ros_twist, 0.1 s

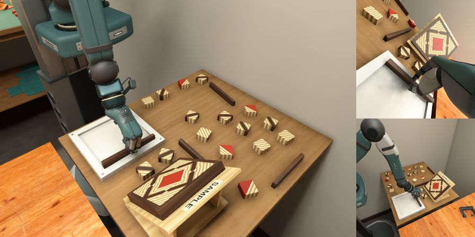R 488 -133 35, -6 -13 -99, 99 -13 -5, 3, tips 15 33 124, 16 57 124, 7 45 63. Base. Camera 913 -381 575, -51 54 -67, 73 68 0

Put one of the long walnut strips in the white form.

twist: {linear: {x: 0.000, y: 0.000, z: 0.000}, angular: {x: 0.00, y: 0.00, z: 0.00}}
gripper: {position: 0.008}
thumb: {thumb_x: -0.001, thumb_y: -0.025, thumb_z: 0.001}
index: {index_x: 0.000, index_y: 0.023, index_z: 0.001}
middle: {middle_x: 0.000, middle_y: 0.000, middle_z: 0.000}
cmd_vel: {linear: {x: 0.000, y: 0.000}, angular: {z: 0.00}}
